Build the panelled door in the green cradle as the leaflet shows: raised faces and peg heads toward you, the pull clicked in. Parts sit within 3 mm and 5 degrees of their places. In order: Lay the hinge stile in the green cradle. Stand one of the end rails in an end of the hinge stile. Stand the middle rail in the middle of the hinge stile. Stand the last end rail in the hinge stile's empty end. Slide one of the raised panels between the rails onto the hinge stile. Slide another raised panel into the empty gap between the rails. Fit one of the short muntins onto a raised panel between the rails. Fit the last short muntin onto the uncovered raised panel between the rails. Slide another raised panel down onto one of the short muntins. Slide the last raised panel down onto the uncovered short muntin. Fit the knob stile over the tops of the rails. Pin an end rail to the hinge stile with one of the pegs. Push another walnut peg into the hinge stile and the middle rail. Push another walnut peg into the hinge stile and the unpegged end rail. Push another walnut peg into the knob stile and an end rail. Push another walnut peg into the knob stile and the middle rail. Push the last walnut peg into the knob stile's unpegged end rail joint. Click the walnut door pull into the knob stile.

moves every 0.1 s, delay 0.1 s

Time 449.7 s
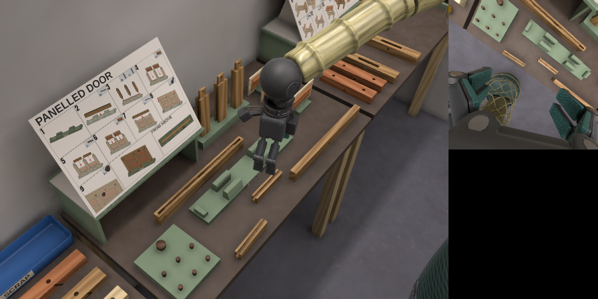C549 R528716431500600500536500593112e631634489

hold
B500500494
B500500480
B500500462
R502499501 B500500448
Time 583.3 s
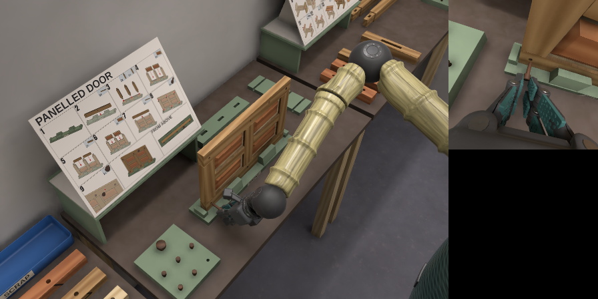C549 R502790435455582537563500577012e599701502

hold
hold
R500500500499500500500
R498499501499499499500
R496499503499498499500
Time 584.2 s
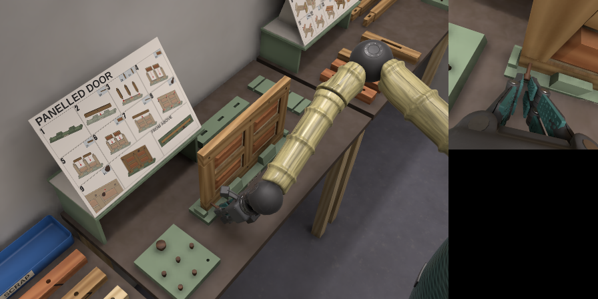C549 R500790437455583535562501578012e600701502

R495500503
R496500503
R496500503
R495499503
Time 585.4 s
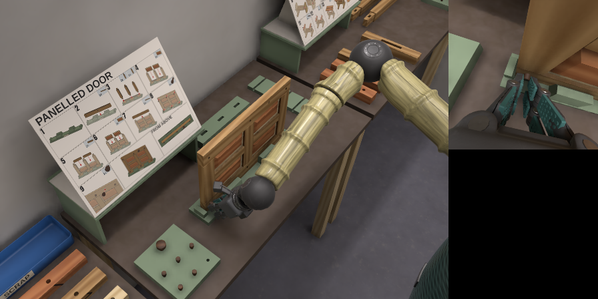C549 R495790440456583535562501578013e600701502

hold
hold
R501500499500499500500e501503501
R508499490502497498500e498499498
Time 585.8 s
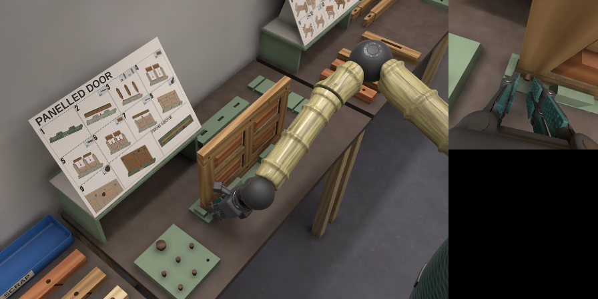C549 R495790440455583534562501579026e600701502

R515498480505492494500e492490492
R510494472512483486500e479478480
R501492469518474479500e467468466
R496491468520470476500e463465458
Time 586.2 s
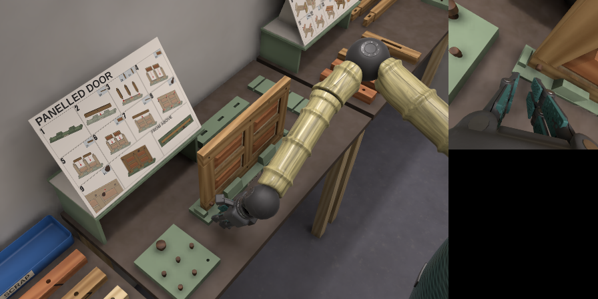C549 R499788431460584537545482588026e595697498

R495490468521469475500e464469456
R495489469521468475500e465473453
R495491470521468475500e468475452
R492490472521469475500e471477452
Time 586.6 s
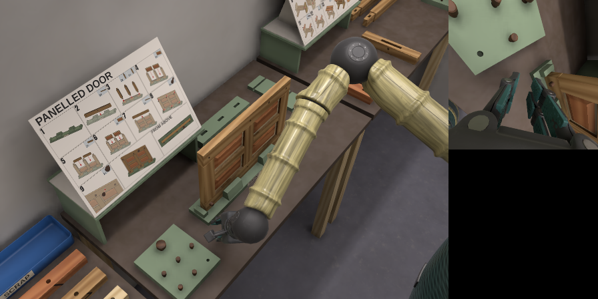C549 R497784416472583549481445581026e577680474

R491490473521469475500e473480451
R489490475521468475500e476482451
R487489476520468475500e479484452
R486490477520469475500e482486454
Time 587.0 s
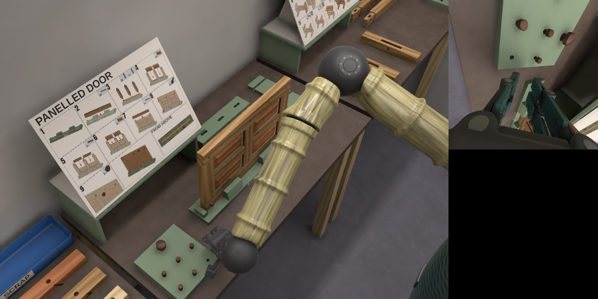C549 R493780406475576560434441547026e568674458

R484489478521468476500e485487455
R483490479521468476500e488488457
R483490480521468476500e490488459
R483494481520469476500e491492463
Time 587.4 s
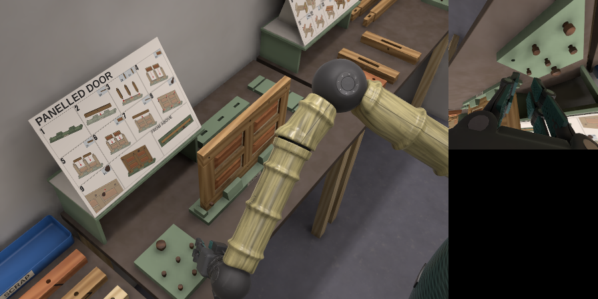C549 R486776397470565570406466492026e562668438

R484500482518472478500e492495467
R489510487512481485500e492504478
R494516493506489493500e492515496
R498512498503495497500e494518508
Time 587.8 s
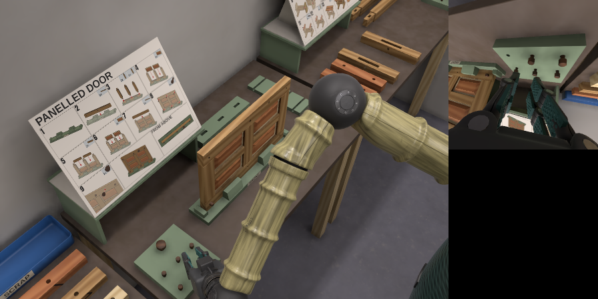C549 R480778390462558572411498455026e558667424

R500506500e496514510
Re498508507
hold
hold
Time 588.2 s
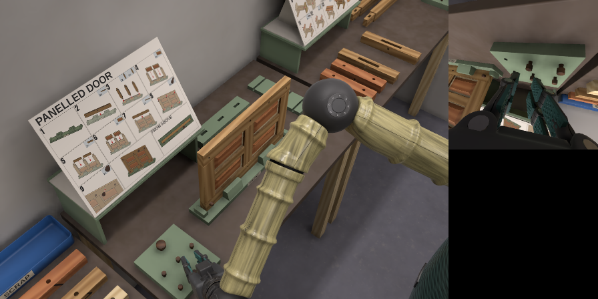C549 R480780390461558572412500453026e556673428

hold
R500500500
R499501500
R499506501
R500510501500499501500
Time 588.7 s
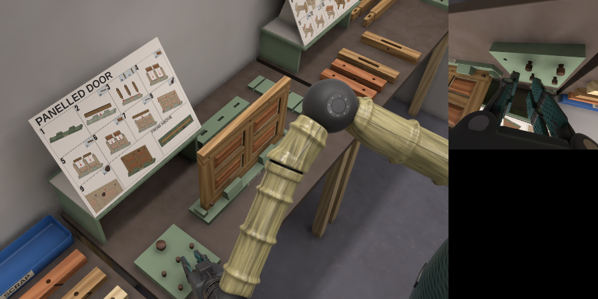C549 R480781390461558572412500453026e555674427

R500510501
R500508500
R500505500
hold
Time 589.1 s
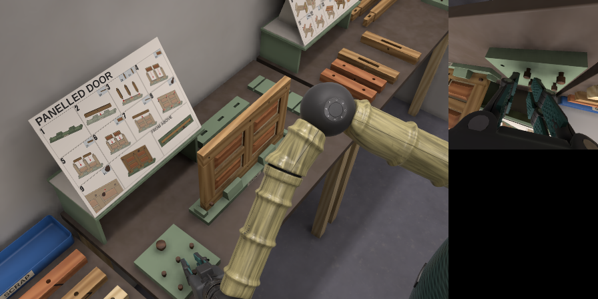C549 R479785390460557572412499452026e555675427

R500501500
hold
hold
hold
R501500500500500500474
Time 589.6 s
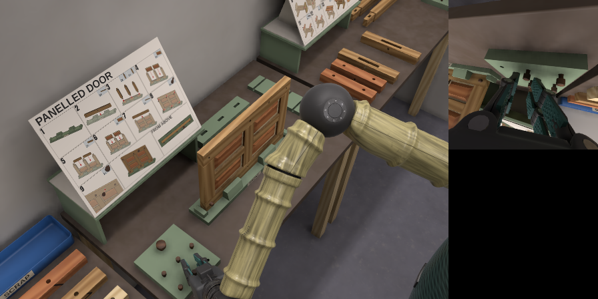C549 R479785390460557572412499452026e554675427

hold
hold
hold
R500494500
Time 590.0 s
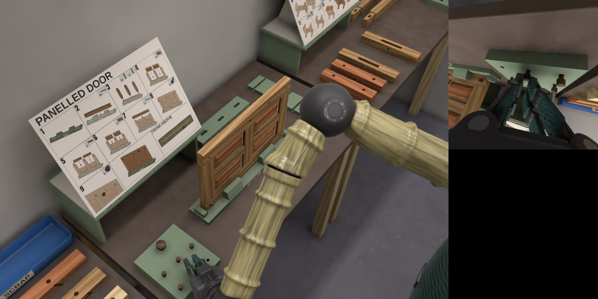C549 R480785390460557572412499452012e555675427

R500484500e504493504
R500477500e507488506
R501476501499501501500e508486505
R505478503498504503500e509486508
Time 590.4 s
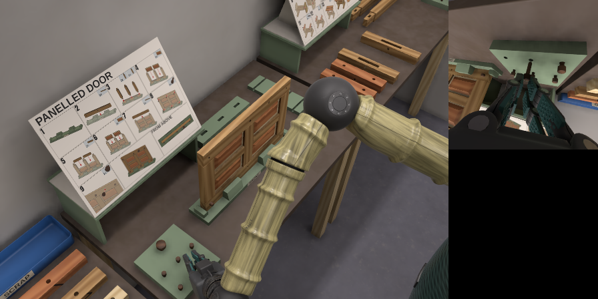C549 R480778390460557571412499452012e556672428

R512482507495508506500e509489514
R522490515490515512500e511494525
R533501523485524518500e513501537
R540509528481529522500e516508546
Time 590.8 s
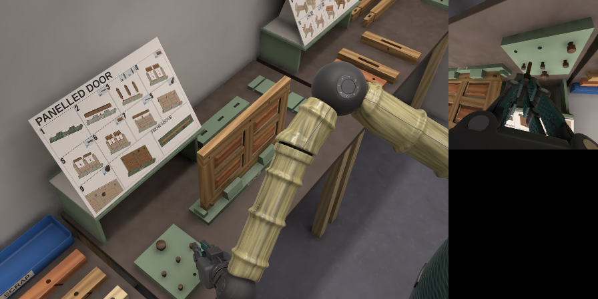C549 R489773396465561571406477474012e562668439

R543511530480531524500e520510553
R544512532479532524500e524513557
R542512534479533525500e529515559
R539512536479533525500e534519561
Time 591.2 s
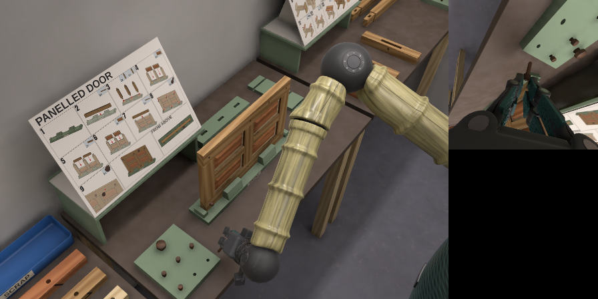C549 R505777408472570565418447522012e569671457

R537512538479533524500e540521563
R533512540479533524500e546524563
R530512542479532525500e553527562
R526512545479532525500e558514554
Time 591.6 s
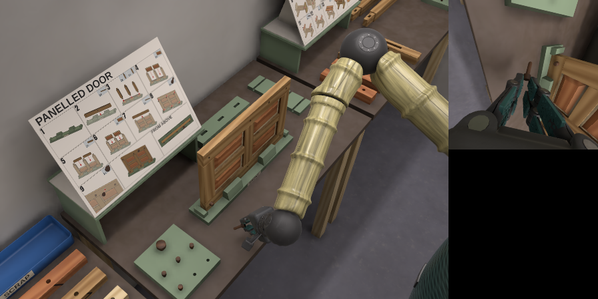C549 R520782425474580554465440571012e586680484

R523511548479532525500e559489538
R521511549479532525500e558474526
R519510549479532525500e557474521
R516509551479531524500e559490524
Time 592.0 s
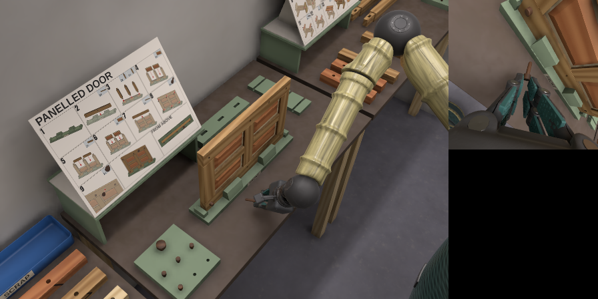C549 R530787446465583543525464590012e611679502

R511509551480528522500
R503507543485521517500
R493504530493512509500
R488501516498505503500
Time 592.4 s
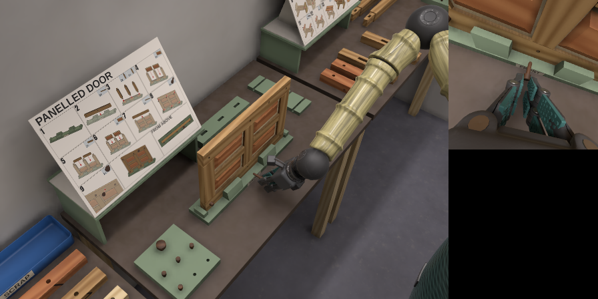C549 R532790468456582536563500578012e638684515

R492500505500501501500
R498499502
R500500502
hold
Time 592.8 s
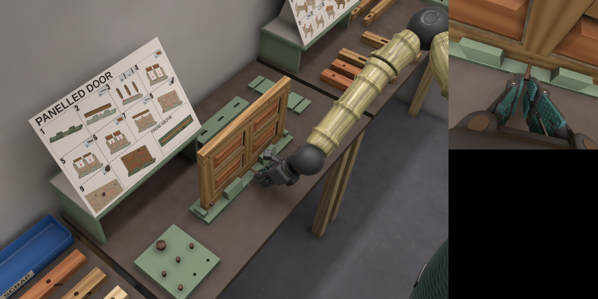C549 R530790470455582536564501577012e638684515

hold
hold
hold
hold
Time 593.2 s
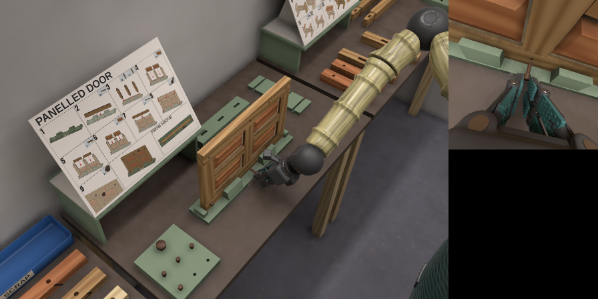C549 R530790470455582536563500577012e638684515

R499499500
R498498501
R496499503500500499500
R495500503
R495500503
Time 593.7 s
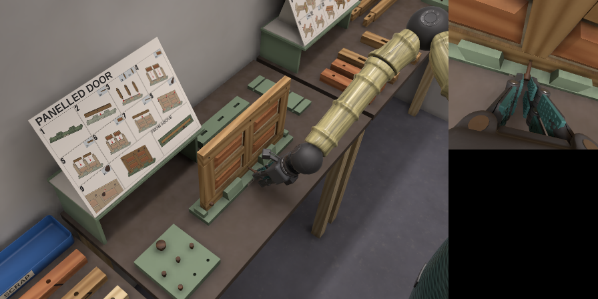C549 R529790471456582536563500577012e637684514

R496499503
R496499504
R496500504
R496500503
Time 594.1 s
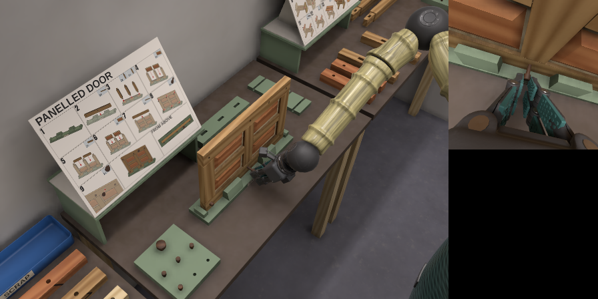C549 R527790472456582536563500577012e637683514

R496500503
R495500503
R495500503
R496499504
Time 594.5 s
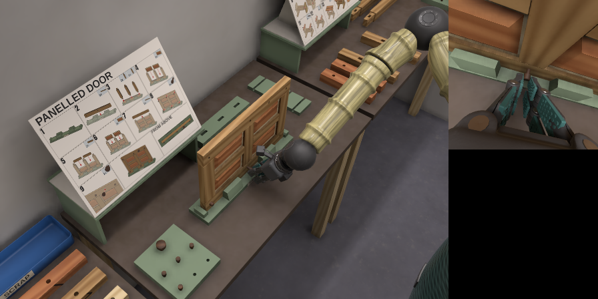C549 R525790473456582536563500577012e636683514

R496499504
R497500502
R498500501
hold
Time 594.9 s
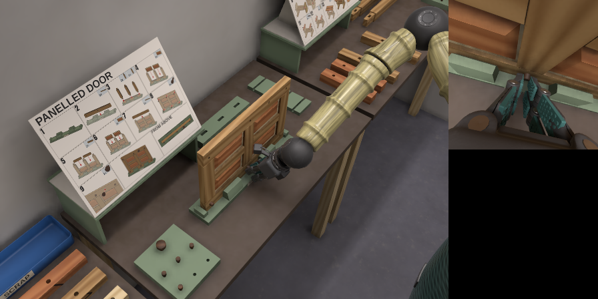C549 R524790475456582536563500577012e635683514

hold
R499499500500500500514
hold
hold
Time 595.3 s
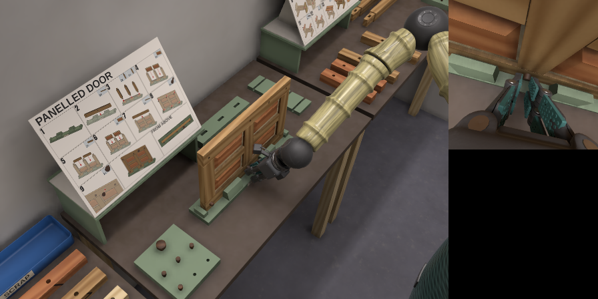C549 R524790475456582536563500577026e635683514

hold
R505500495
R515500485501499499500e503500501
R513496471505492494500e487489492
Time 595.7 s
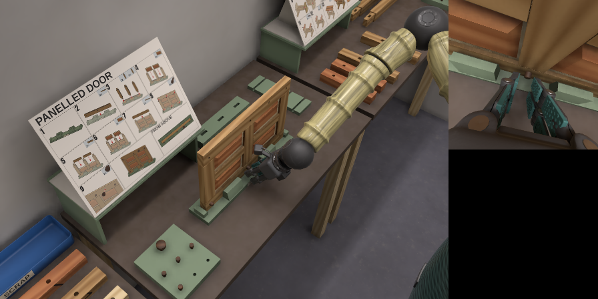C549 R527790472456582536563499578026e636683514

R498490457512482486500e458469474
R481486449518474479500e438472464
R471485448520470475500e437496469
R468484451520469475500e441516475
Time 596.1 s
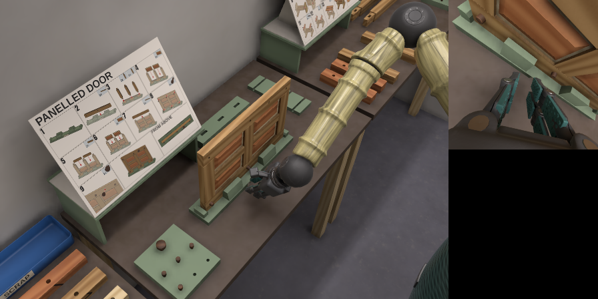C549 R523786455464584541535471589026e621675505

R468485454520469475500e442519472
R467484452520469476500e441500458
R466483449520469476500e441481443
R466482450521468476500e445475435
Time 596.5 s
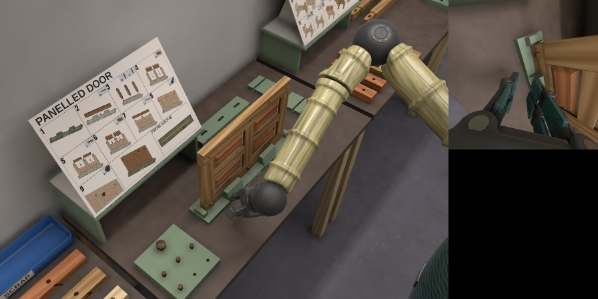C549 R509779434474582551477443579026e596679492

R467483451521468475500e451478433
R467483452520468475500e458481433
R466483451520468476500e464484434
R466482451520468476500e469487435
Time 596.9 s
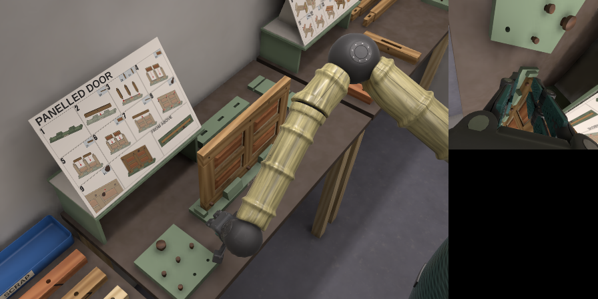C549 R492771410475572564421446530026e570668456

R467482452520468476500e474490437
R467485452520468476500e478492438
R467491452521468476500e480498440
R470505457519471479500e481506447
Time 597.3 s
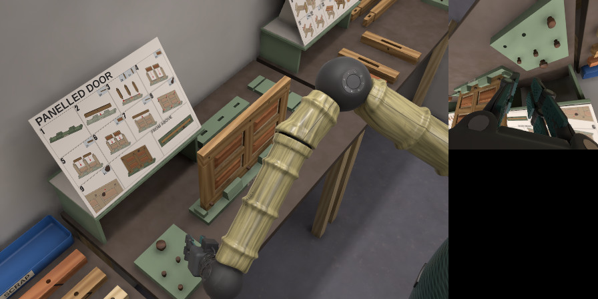C549 R480765392469563571405474481026e562665435

R477527468513478484500e479526468
R486537481508486490500e480539490
R494534493e486533499
R499522499501498500500e493517500
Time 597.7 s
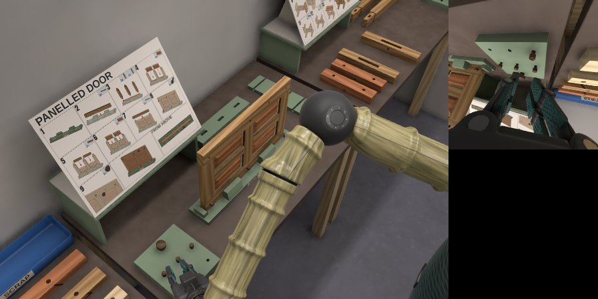C549 R471776379462558572412500453026e553674420

R501511500
R500504501
hold
hold
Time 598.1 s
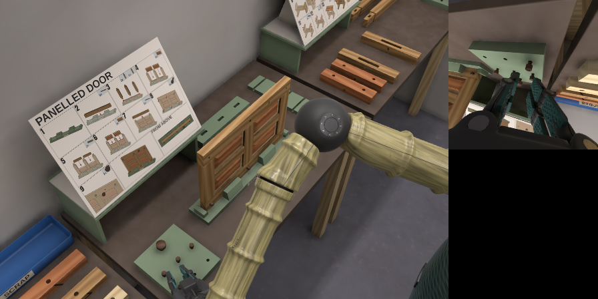C549 R471780379461557572412500452026e551679419

R501500500
hold
hold
R500500500
R500502500
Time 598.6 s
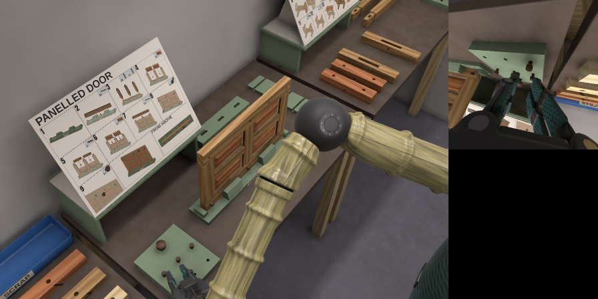C549 R471780379461557572412500452026e551679419

R500507500e497512505
R500511500e496518509
R500511500e496518509
R500506500e497513507
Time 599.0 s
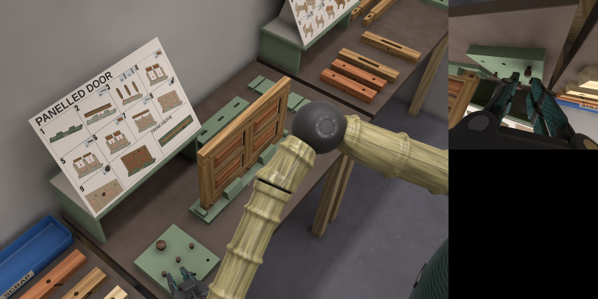C549 R471784379461558572412500452026e550683421

R501503500
hold
R500501500
hold
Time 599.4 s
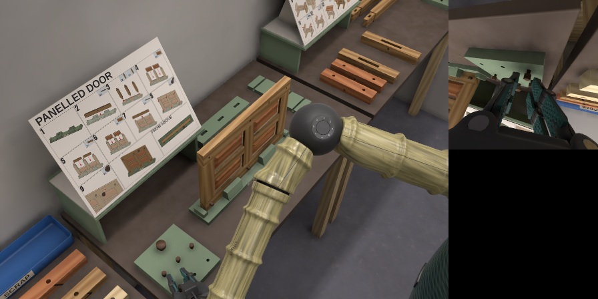C549 R471785379461557572412500452026e550687423

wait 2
R501500499500500500474
hold
R500500500
hold
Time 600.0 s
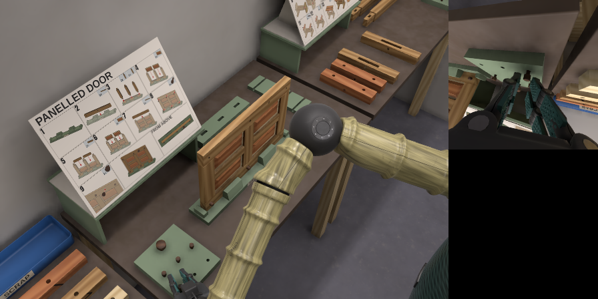C549 R471785379461557572412500452012e550687423

hold
hold
R500495500
R500485500
R501478500e505487504
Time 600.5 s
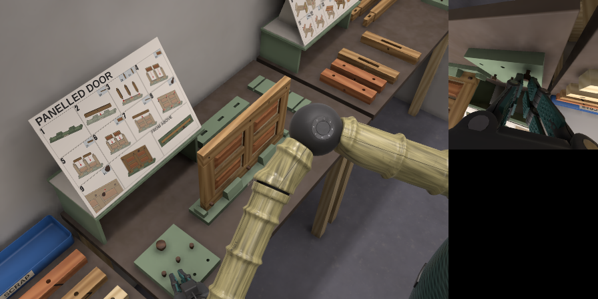C549 R471785379461557572412500452012e550686423

R501475501e506487506
R504477505499502502500e507487509
R510481511496506504500
R519487520493511508500
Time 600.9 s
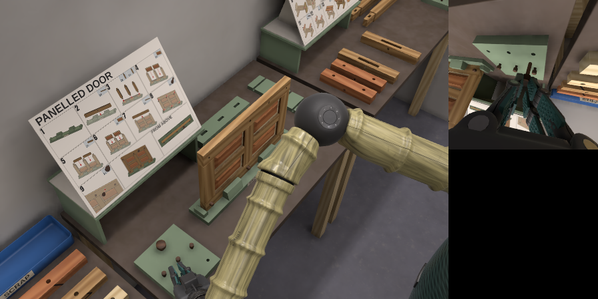C549 R472775380461558572412498453012e552680425

R530497531490516513500e514496539
R538505540487521516500e517504552
R542509545485523517500e521507557
R543509546485524518500e526507559
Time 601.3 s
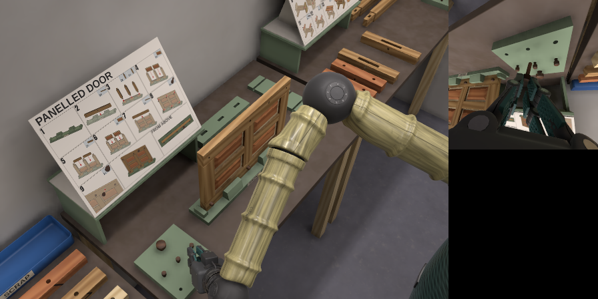C549 R484772392466562571406476475012e559678442

R544509545485524518500e530510560
R543509545484525518500e534512560
R542509546484525518500e539513560
R542509547485524518500e545516561
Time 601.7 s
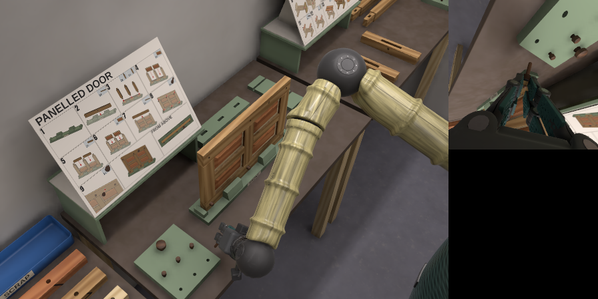C549 R505776415473571565418447522012e576683474

R542509548485524518500e551518560
R540509548485524518500e556519557
R538509547485524517500e560519553
R536508547485523517500e562501542
